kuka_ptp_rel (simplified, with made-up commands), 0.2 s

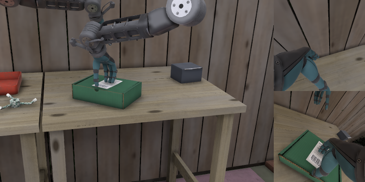R joints -39 39 -52 128 135 78 -84, 119 -154 82, -6 3 -100, 90 -43 -7, 66, tips 15 9 124, 21 89 125, 4 90 125, -13 85 122. L joints 52 6 -90 92 19 -81 118, 437 -145 180, -2 -37 -93, -93 -34 16, 96, tips 15 12 123, 21 -106 124, 4 -106 125, -12 -107 122. Torso joints 560. Base. Camera -1024 -277 458, 94 -2 -34, -1 -100 3

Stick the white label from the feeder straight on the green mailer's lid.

R: PTP_REL {A1 -0.17, A2 0.52, A3 0.35, A4 1.58, A5 0.76, A6 0.80, A7 -0.88}
R: GRIP(60.6)
R: SET_index({index_x 0.0, index_y -1.3, index_z -0.4})
R: SET_middle({middle_x 0.0, middle_y -3.0, middle_z -0.3})
L: PTP_REL {A1 0.03, A2 -0.07, A3 0.03, A4 -0.12, A5 0.01, A6 0.05, A7 -0.03}
